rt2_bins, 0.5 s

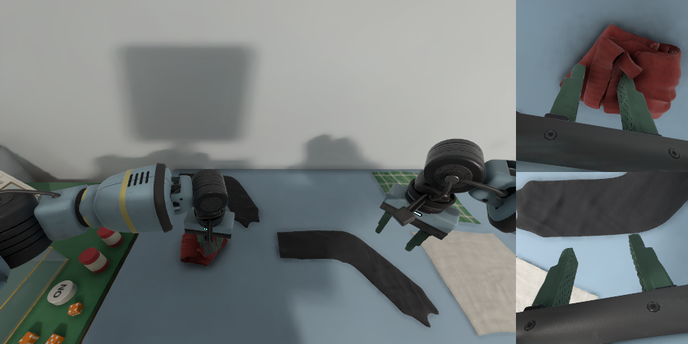R 444 -318 932, 0 0 -100, 70 72 0, 54. L 477 131 841, 1 14 -99, 5 99 14, 35. Base. Head 0 40. Camera 192 0 1337, 77 0 -64, 0 -100 0

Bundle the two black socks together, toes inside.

0 128 128 128 128 128 128 131 128 110 135 128 128 128 175 128 128 128 128 128
